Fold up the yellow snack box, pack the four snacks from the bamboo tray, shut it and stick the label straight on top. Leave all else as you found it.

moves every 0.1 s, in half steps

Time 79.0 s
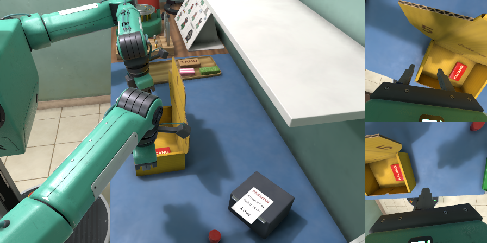C541 R476647375497598517517517403000e434598284 L470652451513599506542500409062e441607538

L474496608500480500500
L476496609500480500500
L479496607500480500500
L485498605500478502516e431498573
L501502596502472502500
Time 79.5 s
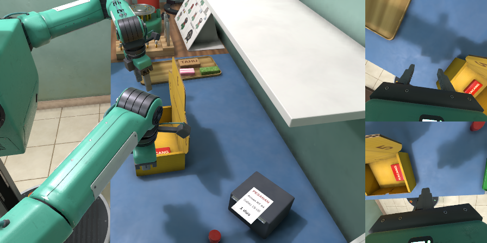C541 R476647375497598517517517403000e434598284 L465652479512599508558499418065e424608560

L520506584502468500500
L537510573500464500500
L545512567500462500500
L550512566502462500500
L550510566502462498500
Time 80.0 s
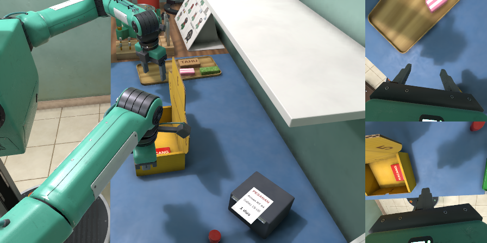C541 R476647375497599517517517403000e434598284 L475654498508599511581500441078e416610567

L548510565500462498500
L547512567500462498500
L548512565500462500500
L548512565500462500500e502500498
L548510565502462498500
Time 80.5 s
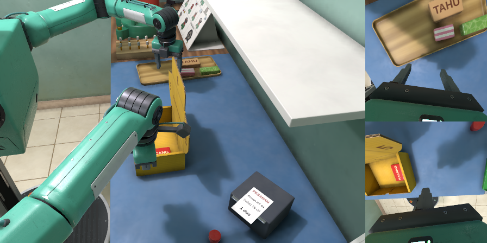C541 R476647375497599517517517403000e434598284 L488658515503599513596500472078e415612568

L548510563502462498500
L548510563500462498500
L550512566500462498500
L550512566502464498500
L544510559502466500500
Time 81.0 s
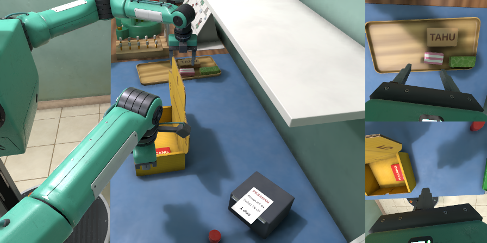C541 R476647375497599517517517403000e434598284 L501661532499599514600500506078e418613565

L526506536500478500500
L509500513
hold
L498496500
hold
